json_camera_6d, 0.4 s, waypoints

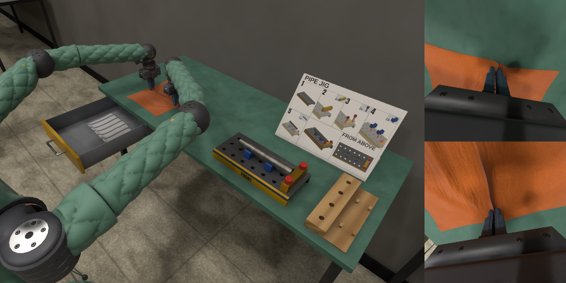R -192 -203 1457, -4 76 64, 71 -44 56, 3. L -344 -306 1569, -4 76 64, 70 -44 56, 4. Base. Camera 1665, 4 -76 -64
{"right": {"position": [-0.192, -0.203, 1.457], "rotation": [-0.706, -0.476, 0.524, 0.707, -0.435, 0.557], "gripper": 0.003}, "left": {"position": [-0.344, -0.306, 1.569], "rotation": [-0.708, -0.476, 0.521, 0.705, -0.436, 0.560], "gripper": 0.004}, "base": [0.000, 0.000, 0.000]}

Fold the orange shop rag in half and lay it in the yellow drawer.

{"right": {"position": [-0.192, -0.203, 1.457], "rotation": [-0.705, -0.477, 0.524, 0.708, -0.434, 0.557], "gripper": 0.006}, "left": {"position": [-0.343, -0.306, 1.569], "rotation": [-0.707, -0.476, 0.522, 0.706, -0.436, 0.558], "gripper": 0.006}, "base": [0.000, 0.000, 0.000]}
